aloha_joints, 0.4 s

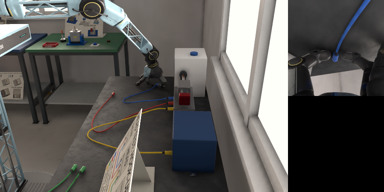R joints -14 85 27 60 -18 26 -127, 812 480 6, 9 36 -93, -92 39 6, 26, tips 0 -26 157, 30 122 160, 0 24 160, -30 125 157. Torso joints 769. Camera 910 -1201 749, -10 90 -43, 100 9 -4
[-0.244, 1.486, 0.476, 1.045, -0.321, 0.449, -2.214, 0.17, 0.000, -0.026, 0.157, 0.030, 0.122, 0.160, 0.000, 0.024, 0.160, -0.030, 0.125, 0.157, 0.769]

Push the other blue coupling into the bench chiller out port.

[-0.248, 1.487, 0.470, 1.048, -0.323, 0.438, -2.211, 0.15, 0.000, -0.023, 0.158, 0.030, 0.125, 0.156, 0.000, 0.020, 0.160, -0.030, 0.126, 0.156, 0.769]
